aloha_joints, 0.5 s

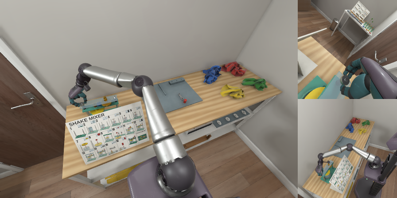R joints 0 74 69 46 -33 66 -62, 634 343 226, 1 -2 -100, -10 99 -2, 25, tips 15 27 124, 24 68 125, 6 66 126, -10 40 66, -22 39 60. Torso joints 810. Base. Camera 17 125 833, 61 -25 -75, -37 -93 0
[-0.001, 1.298, 1.200, 0.801, -0.578, 1.156, -1.074, 0.26, 0.015, 0.027, 0.124, 0.024, 0.068, 0.125, 0.006, 0.066, 0.126, -0.010, 0.040, 0.066, -0.022, 0.039, 0.060, 0.810, 0.000, 0.000, 0.000]

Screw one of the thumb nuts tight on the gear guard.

[0.080, 1.169, 1.091, 1.076, -0.637, 0.815, -0.596, 0.06, 0.016, 0.037, 0.122, 0.023, 0.061, 0.124, 0.006, 0.058, 0.123, -0.010, 0.040, 0.063, -0.021, 0.039, 0.057, 0.810, 0.000, 0.000, 0.000]
